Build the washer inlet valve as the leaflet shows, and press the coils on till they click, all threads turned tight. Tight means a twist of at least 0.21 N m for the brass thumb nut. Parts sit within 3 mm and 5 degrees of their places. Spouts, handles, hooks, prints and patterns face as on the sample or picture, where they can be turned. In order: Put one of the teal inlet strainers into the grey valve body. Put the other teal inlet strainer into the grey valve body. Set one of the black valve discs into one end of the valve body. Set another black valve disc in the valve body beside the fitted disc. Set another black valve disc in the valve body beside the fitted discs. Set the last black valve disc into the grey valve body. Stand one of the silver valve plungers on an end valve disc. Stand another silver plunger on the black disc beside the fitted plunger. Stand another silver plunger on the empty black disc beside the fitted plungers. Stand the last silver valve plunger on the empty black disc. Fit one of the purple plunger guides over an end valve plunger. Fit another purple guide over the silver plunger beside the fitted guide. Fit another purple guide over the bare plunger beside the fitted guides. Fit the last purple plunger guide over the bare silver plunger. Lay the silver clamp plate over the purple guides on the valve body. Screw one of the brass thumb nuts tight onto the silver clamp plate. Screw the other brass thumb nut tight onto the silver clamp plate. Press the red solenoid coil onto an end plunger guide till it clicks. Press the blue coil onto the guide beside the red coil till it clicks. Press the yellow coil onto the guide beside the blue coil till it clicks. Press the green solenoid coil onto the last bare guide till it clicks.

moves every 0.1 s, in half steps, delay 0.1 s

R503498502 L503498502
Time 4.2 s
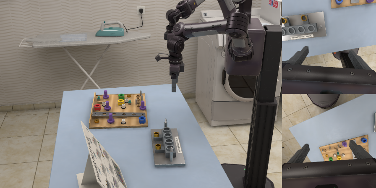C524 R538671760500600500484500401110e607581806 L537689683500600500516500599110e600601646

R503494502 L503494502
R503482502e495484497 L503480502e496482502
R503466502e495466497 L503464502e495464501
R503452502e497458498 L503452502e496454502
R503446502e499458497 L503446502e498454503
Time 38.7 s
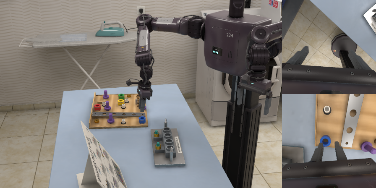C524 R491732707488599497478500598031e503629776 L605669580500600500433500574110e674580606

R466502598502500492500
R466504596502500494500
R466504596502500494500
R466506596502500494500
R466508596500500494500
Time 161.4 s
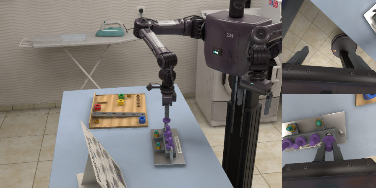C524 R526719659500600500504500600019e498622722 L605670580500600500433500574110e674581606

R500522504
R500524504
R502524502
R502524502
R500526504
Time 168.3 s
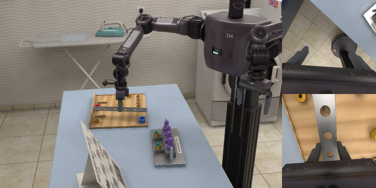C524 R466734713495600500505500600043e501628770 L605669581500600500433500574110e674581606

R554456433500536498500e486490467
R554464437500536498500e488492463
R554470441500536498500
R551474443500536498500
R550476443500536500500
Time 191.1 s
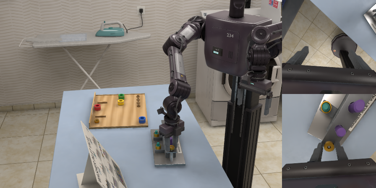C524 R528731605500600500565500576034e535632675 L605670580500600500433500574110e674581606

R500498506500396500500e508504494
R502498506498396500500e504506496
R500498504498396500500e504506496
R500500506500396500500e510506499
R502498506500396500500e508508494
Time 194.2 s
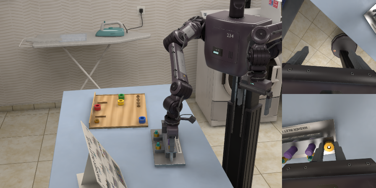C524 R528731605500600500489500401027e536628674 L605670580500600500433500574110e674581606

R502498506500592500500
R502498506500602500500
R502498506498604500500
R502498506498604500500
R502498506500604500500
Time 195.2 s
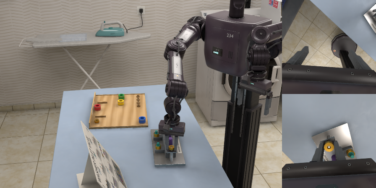C524 R528731605500600500410500544027e536639675 L605670580500600500433500574110e674581606

R504500508500604500500e510504497
R504500506500604500500e512504495
R504500506500604500500
R504500506500604500500e512504495
R504500506500604500500
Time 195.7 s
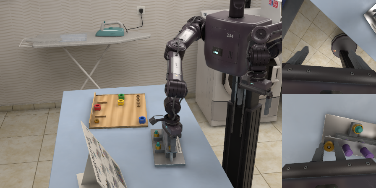C524 R528731605500600500488500599027e536639675 L605670580500600500433500574110e674581606

R504500506500604500500e508500494
R504500506500604500500
R504500506500604500500e508500494
R504500504500604500500
R504500504500604500500e514504495
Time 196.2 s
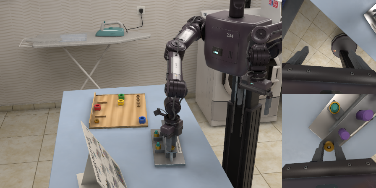C524 R528731605500600500577500564027e536639675 L605670580500600500433500574110e674581606

R504500504500604500500
R504500504500604500500e510500497
R502500504498604500500
R502500504498606500500e502500498
R502500504498606500500
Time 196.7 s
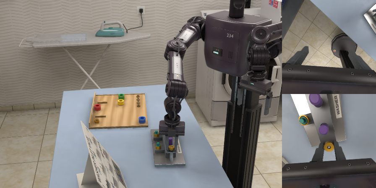C524 R528731605500600500595500470027e536639675 L605670580500600500433500574110e674581606

R502500504498598500500e508506496
R502500504500584500500
R502500504500558500500
R502500504498526500500
hold
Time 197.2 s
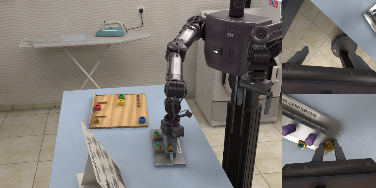C524 R528731605500600500550500413027e537640675 L606670580500600500433500574110e674580606

R502500504500500500500
hold
hold
hold
R500500504498500500510
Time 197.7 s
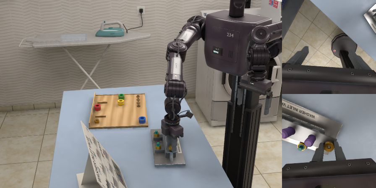C524 R528731605500600500549500413027e537640675 L605669580500600500433500574110e674580606

R500500504498500500507
hold
hold
hold
R502496506
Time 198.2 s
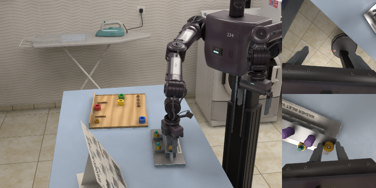C524 R528732605500600500548500413034e537640675 L605670580500600500433500574110e674580606

R502496508500482500500
R500496508500452500500
R502496506500426500500
R502498506500408502500e502484496
R502498506498400500500
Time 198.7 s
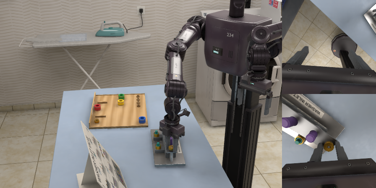C524 R528731605500600500580500440034e536638675 L605670580500600500433500574110e674580606

R500498508500396500500
R500498506500396500500
R502498506500396500500
R502496506500396500500
R502498506500396500500e508496492
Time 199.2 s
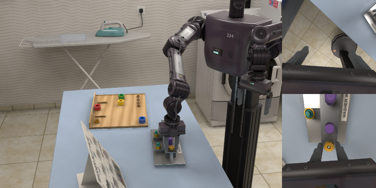C524 R528731605500600500594500535034e535632675 L605669580500600500433500574110e674581606

R500498504500396500500e510504495
R500498504500396500500e510506495
R500498506498396500500e504506498
R502498506498396500500e504506498
R500500506500396500500e510508497
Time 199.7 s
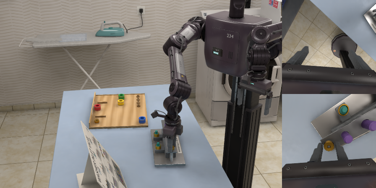C524 R528731605500600500522500598034e535632675 L605669580500600500433500574110e674580606

R502500504500394500500e510506495
R502496504500396500500e510502499
R500496506500396500500e508504494
R500498506500396500500e508508494
R500498506498394500500e504508498
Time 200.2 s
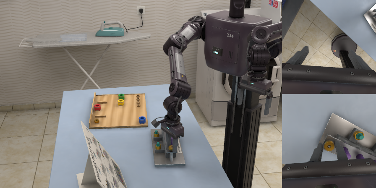C524 R528731605500600501430500571034e535632675 L606670580500600500433500574110e674581607

R500498506498394500500
R500500506500396500500e508502494
R504498504500396500500e508510494
R502496504500396500500e508508496
R500498506500396500500e508506496
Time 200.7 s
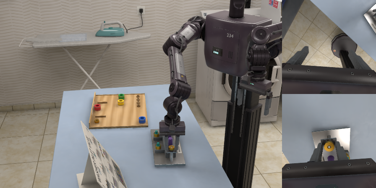C524 R528731605500600500402500479034e535632675 L605670580500600500433500574110e674581606

R502500506500396500500e508508496
R502498506500396500500e508506496
R500498506500396500500
R500498506500402500500
R502498504500414500500
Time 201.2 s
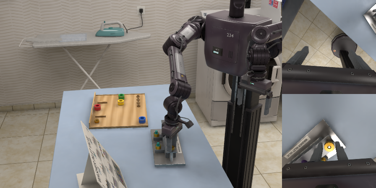C524 R528732605500600500464500407034e535630675 L605670580500600500433500574110e674580606

R502498504500442500500
R500498504500474500500
hold
hold
R502498506500502500482
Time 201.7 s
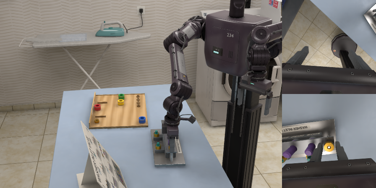C524 R528731605500600500499500400034e536628674 L605670580500600500433500574110e674580606

hold
hold
hold
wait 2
R500498506500516500500
R500498506500546500500
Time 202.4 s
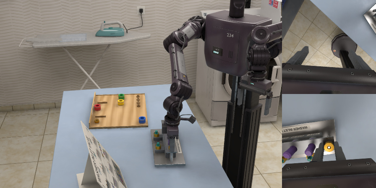C524 R528731605500600500497500400027e536628674 L605670580500600500433500574110e674580606

R500498506498574500500
R500498506498592500500
R500498506500602500500
R502498506500604500500
R502498506500604500500
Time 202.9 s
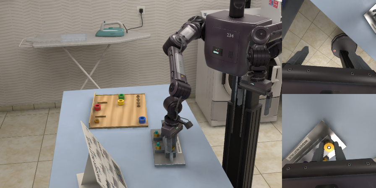C524 R528731605500600500427500432027e536634675 L605670580500600500433500574110e674580606

R502498506500604500500
R502498508500604500500
R502498508500606500500
R502498508500604500500
R504498508500604500500e508506496
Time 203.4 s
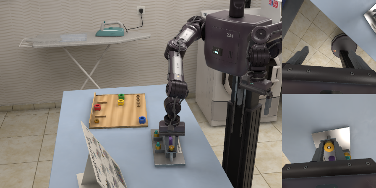C524 R528732605500600500403500525027e536639675 L605670580500600500433500574110e674580606

R504498508500604500500e506500496
R504498508500604500500e506502498
R504498508500604500500e508504494
R504498506500604500500e512504495
R504498506500604500500
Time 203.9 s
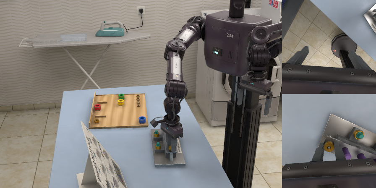C524 R528732605500600500469500595027e536639675 L605670580500600500433500574110e674581606

R504498506500604500500e510504495
R504498506500604500500
R504498506500604500500e510502493
R504498504500606500500e512498493
R504498504500604500500
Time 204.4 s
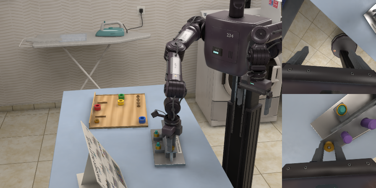C524 R528732605500600500563500578027e535639675 L605669580500600500433500574110e674581606

R504498504500604500500e512502493
R504498504500604500500
R504498504500604500500e512500495
R504498504500606500500
R502498504500606500500e510500497
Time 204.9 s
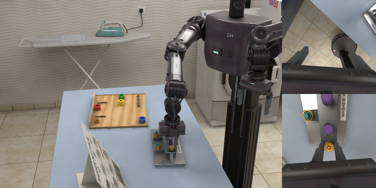C524 R528732605500600500599500490027e536640675 L605669580500600500433500574110e674581606

R502498504498604500500
R502498504498596500500e504506498
R502498504498586500500
R502498504498560500500
R502498504500526500500
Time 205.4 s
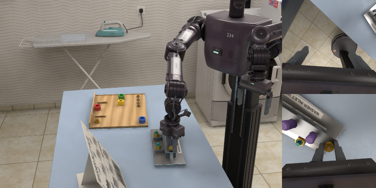C524 R528732605500600500554500416027e536640675 L605670580500600500433500574110e674580606

R502498504500506500500
hold
hold
R500498504498498500510
R500498504498498500507
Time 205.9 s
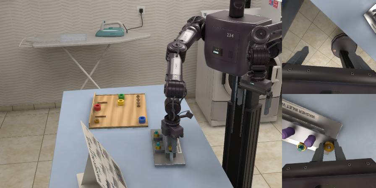C524 R528732605500600500549500413027e537641675 L605670580500600500433500574110e674580606

hold
hold
R500498504500500500500
hold
R502498508500484500500
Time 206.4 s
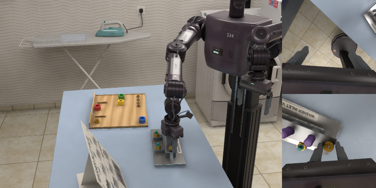C524 R528732605500600500549500413034e538641675 L605670580500600500433500574110e674580606

R502498508498454500500
R500496508498426500500
R500496508500406500500e504484494
R502498506500398500500e508484492
R504498504500396500500
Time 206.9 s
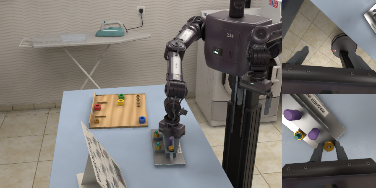C524 R528732605500600500590500457034e536637675 L605670580500600500433500574110e674581606

R504498506500396500500
R502498506498396500500
R500498506500396500500
R500498506500396500500
R502496504500396500500e508498494
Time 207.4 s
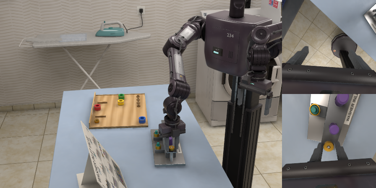C524 R528732605500600500585500553034e536632674 L605670580500600500433500574110e674580606

R500498506500396500500e506506496
R502498506498396500500e504508498
R500496506498396500500e504506498
R500500506500396500500e510508497
R502500504500396500500
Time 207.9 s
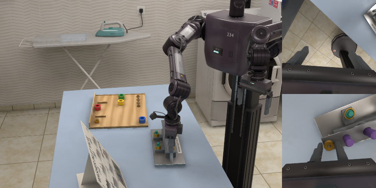C524 R528732605500600500502500600034e535633675 L605670580500600500433500574110e674581606

R500496504500396500500e510502497
R500498506500396500500e508508494
R502500506500396500500e508508496
R502498506498396500500e504506498
R500498506498396500500e504506498
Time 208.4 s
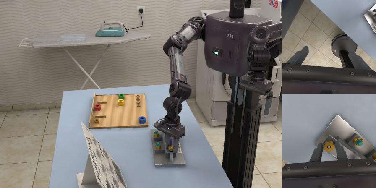C524 R528732605500600500417500555034e535632675 L605670580500600500433500574110e674580606

R500498506500396500500e508504496
R502498504500396500500e508506494
R502496504500394500500e508506496
R500498506500396500500e508506496
R500500506500396500500e508506496
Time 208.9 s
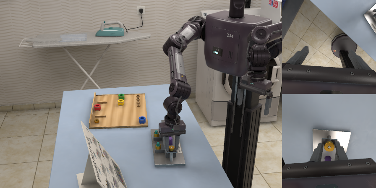C524 R528732605500600500408500460034e535632675 L605669580500600500433500574110e674580606

R500498506500396500500e508506496
R502498504500394500500
R502498506500402500500
R502498506500416500500
R500496504500442500500
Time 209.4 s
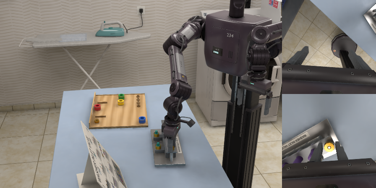C524 R528732605500600500480500402034e536629674 L605670580500600500433500574110e674580606

R500498504500474500500
hold
hold
R502498506500500500482
hold
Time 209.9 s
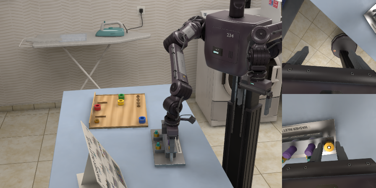C524 R528732605500600500499500400034e536628674 L605670580500600500433500574110e674580606

hold
hold
hold
hold
R500498506500518500500
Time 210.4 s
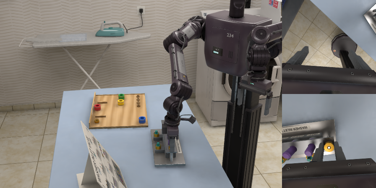C524 R528732605500600500499500400027e536628674 L605670580500600500433500574110e674580606

R500498506500548500500
R500498506500574500500
R500498506500592500500
R500498506500602500500
R500498506500604500500
